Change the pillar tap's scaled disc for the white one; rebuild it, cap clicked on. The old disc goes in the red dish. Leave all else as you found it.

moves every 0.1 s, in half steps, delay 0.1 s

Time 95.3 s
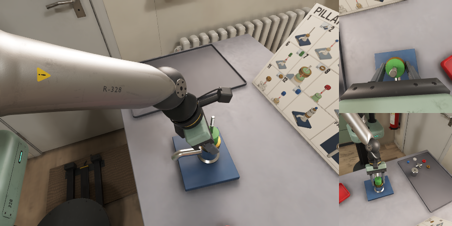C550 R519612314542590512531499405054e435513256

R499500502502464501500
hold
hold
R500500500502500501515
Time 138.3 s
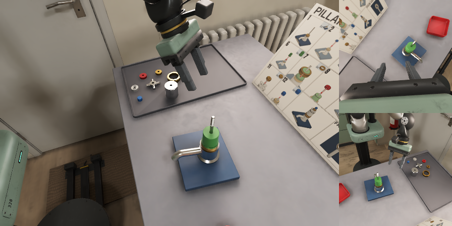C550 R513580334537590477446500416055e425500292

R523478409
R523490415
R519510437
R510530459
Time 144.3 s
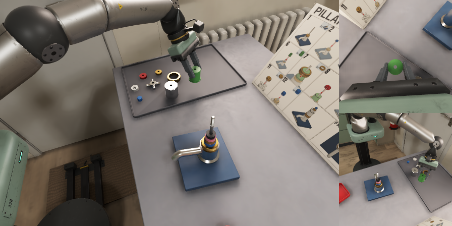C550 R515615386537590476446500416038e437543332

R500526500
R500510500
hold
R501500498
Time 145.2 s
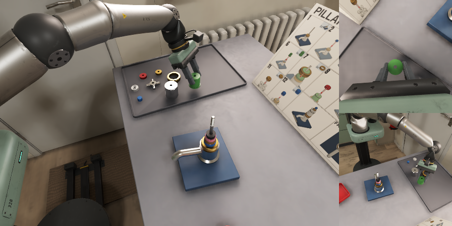C550 R515620386537590476446500416038e437545332

R500524500
R500522500
R499518502
R499512502
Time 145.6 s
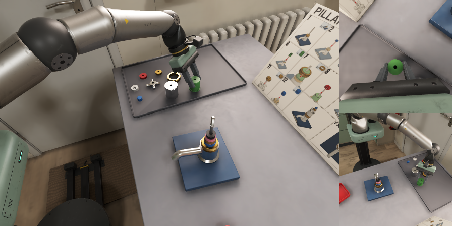C550 R515625385537590476446500416038e437547333

hold
hold
R500502500500500500516
hold
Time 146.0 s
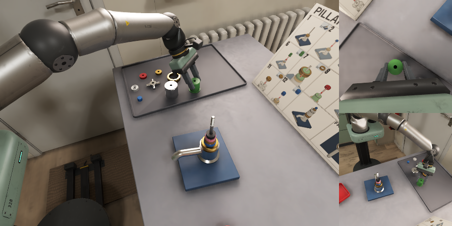C550 R515626386537590476446500416044e437547333

hold
hold
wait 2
R500486500
R501470498
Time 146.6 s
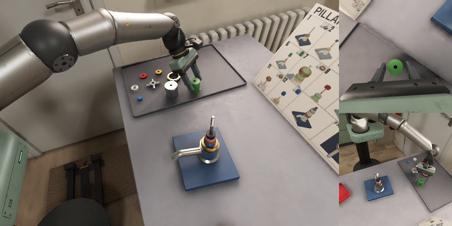C550 R515625386537590476446500416054e437547333

R500444494
R501426484
R504422459e503436455
R505430435
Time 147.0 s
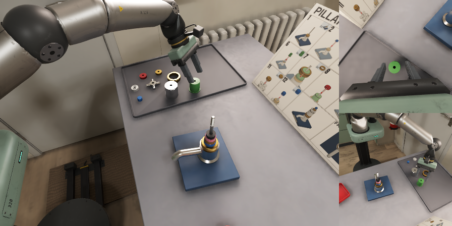C550 R515611381538590476446500416054e437536328

R505438418
R504442416
R504442416
R504442416499500502500
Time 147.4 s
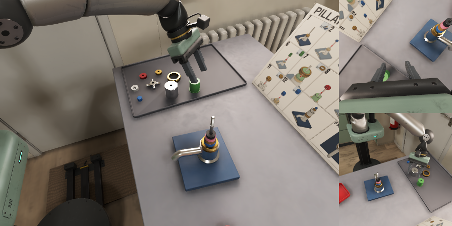C550 R516598363538590476446500416054e435519313

R504444416
R504446414
R505446412
R507450410500500500484
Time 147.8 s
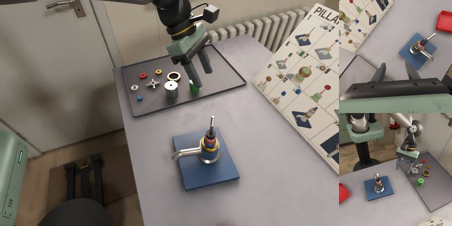C550 R517585344537590477446500416054e431507299

R505454410
R504460407
R504472409
R504488414e485482450
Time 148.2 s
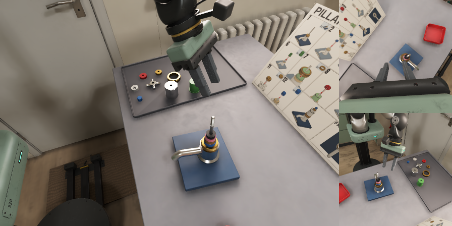C550 R518577324537590477446500416038e425499288

R505512435e495492461
R504528457
R501530482
R500522492
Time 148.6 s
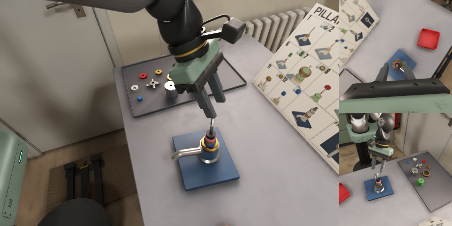C550 R519581313537590477447500415038e425498282

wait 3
R500500500
hold
hold
R500512500
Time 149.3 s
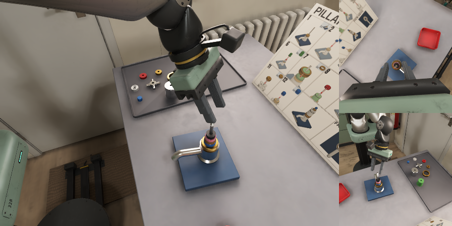C550 R519583313537590476446500416038e425499282

R500526500
R502546501
R500560500
R500562500
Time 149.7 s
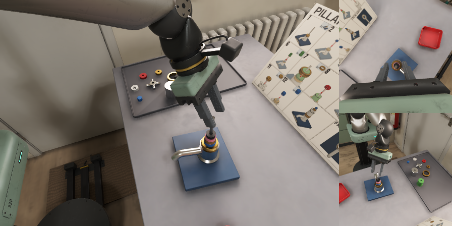C550 R519590313537590476446500416038e428501283

R500552500
R498542501
R500532500
R500522500
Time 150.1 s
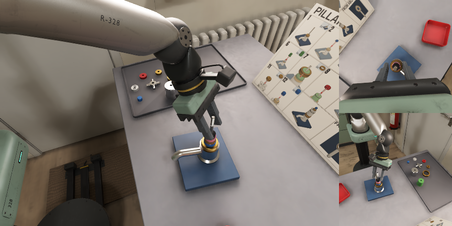C550 R519601313537590476446500416038e431504284

R500514500
hold
hold
R500500500500500500462
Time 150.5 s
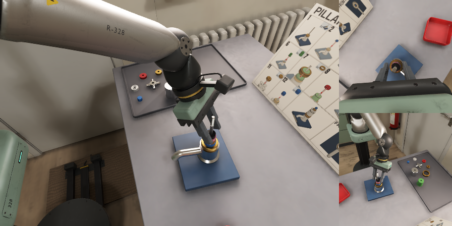C550 R519603313537590477446500416038e431505284

hold
hold
hold
hold
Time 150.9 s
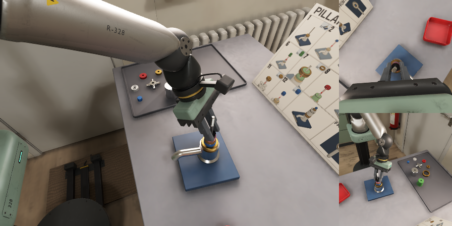C550 R519603313537590477446500416022e431505284

hold
R500484500
R500468500
R500446500
R500430500
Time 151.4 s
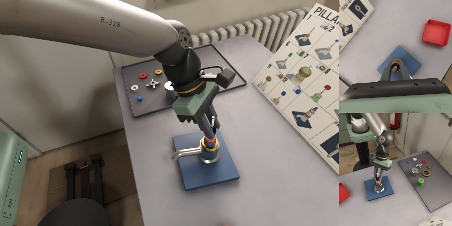C550 R519597313537590477446500416022e429503284

R500420500
R499422504
R490430514
R476444531
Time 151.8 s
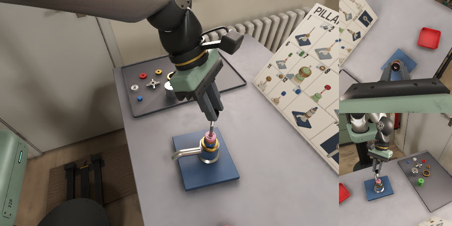C550 R518580314537590477446500416022e423497283

R459474555
R445506574
R440530578e494498529
R440542576
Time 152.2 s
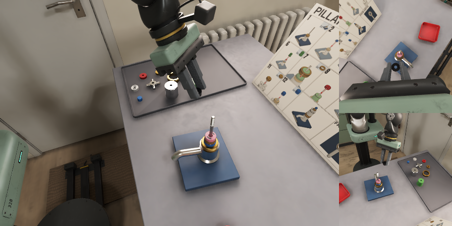C550 R507579329537590476446500416022e420495289

R443550575
R445552575
R446556572
R446558572
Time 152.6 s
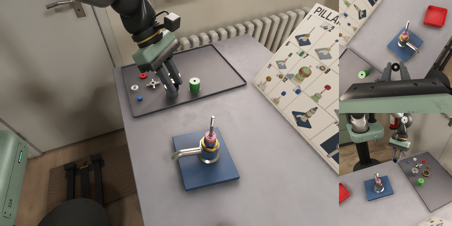C550 R495591345537590476446500416022e420497297

R446558572
R446560570
R446558570
R446560570
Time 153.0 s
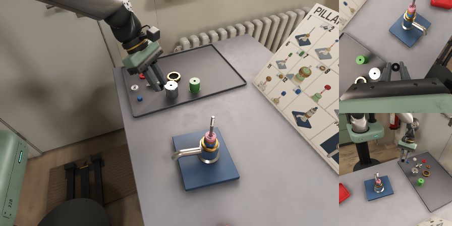C550 R483604361537590476446500416022e422502309

R455566560
R466570546
R480568527
R493560510
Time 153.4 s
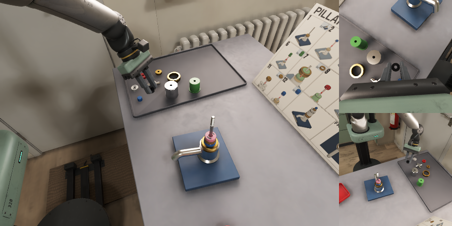C550 R475619371537590476446500416022e424510319

R500542500e516524509
R500524500
R498510499
hold
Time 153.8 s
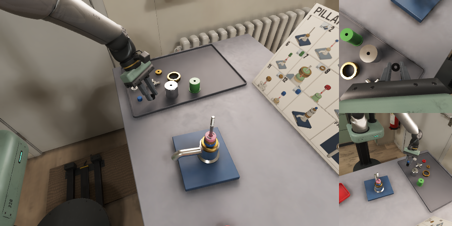C550 R475625371537590476446500416022e426514321

R500500500
hold
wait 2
R500508500
R500518500
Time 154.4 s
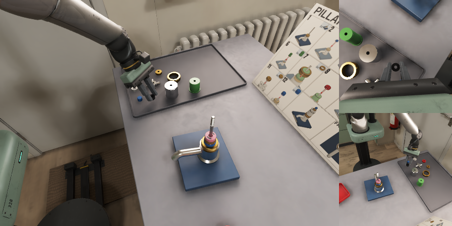C550 R475625371537590477446500416022e427514321

R500524500
R499522502
R499518502
R500512500
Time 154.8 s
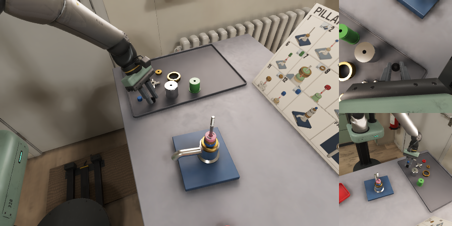C550 R474630371537590476446500416022e428517323

R501506498
hold
hold
R500502500500500500517
hold
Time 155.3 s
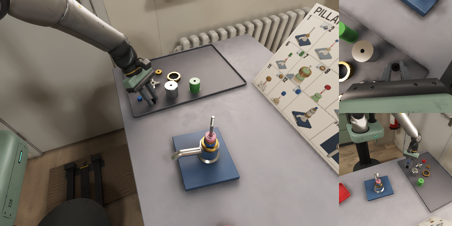C550 R474631371537590477446500416022e428517323

hold
hold
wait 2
R500486500
R501466498
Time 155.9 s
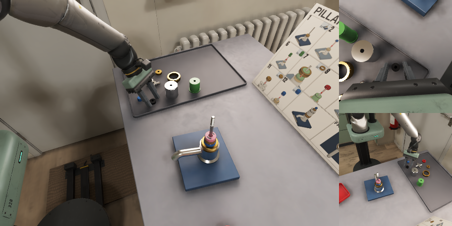C550 R474631371537590477446500416039e428517323

R502438499
R506418495
R517412478
R531418457
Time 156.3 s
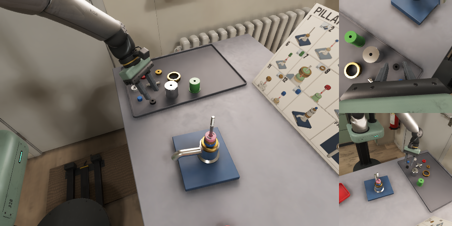C550 R475616370537590477447500415039e423508316

R544430442
R551438434
R554440428
R554440428e497478445
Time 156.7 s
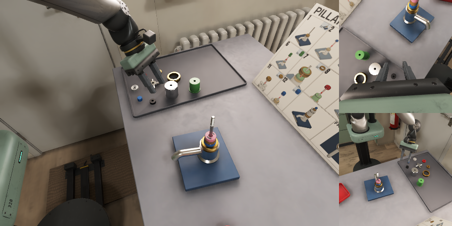C550 R486601357537590477447500416039e421500305

R554442430
R556444429
R556444429
R555446426500500500504
